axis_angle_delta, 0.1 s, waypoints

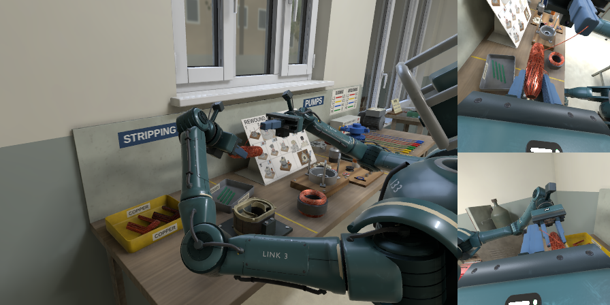R 492 20 331, -3 100 5, 100 3 0, 0. L 537 85 252, 6 -82 -57, -100 -7 -1, 34. Base. Camera -12 642 521, 69 -65 -32, -69 -73 0

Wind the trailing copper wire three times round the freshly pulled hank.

right position: -1.4 0.3 -2.5; rotation: -0.19 0.04 0.98 3.6
left position: 1.4 0.0 2.1; rotation: -0.66 -0.14 0.74 1.3; gripper: 0.0
base: 0.0 0.0 0.0
